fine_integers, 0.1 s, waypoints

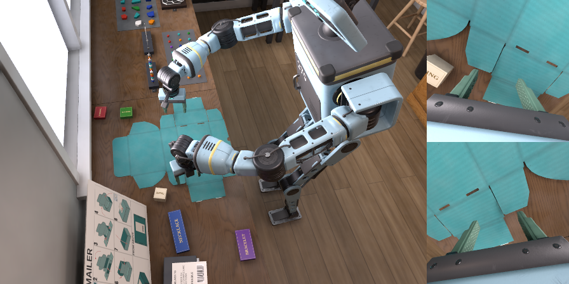R 595 -181 44, -6 -1 -100, 97 -23 -6, 76. L 593 171 43, -5 2 -100, -98 -20 5, 76. Base. Camera 662 831 1252, -14 -55 -82, -98 20 3
59480,-18136,4382,-24335,-19358,768,7600,59264,17066,4293,24194,-19725,-753,7600,0,0,0

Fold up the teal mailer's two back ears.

59364,-18888,3616,-24238,-19397,792,7600,59395,17765,3485,23998,-19707,-633,7600,-25,-38,2
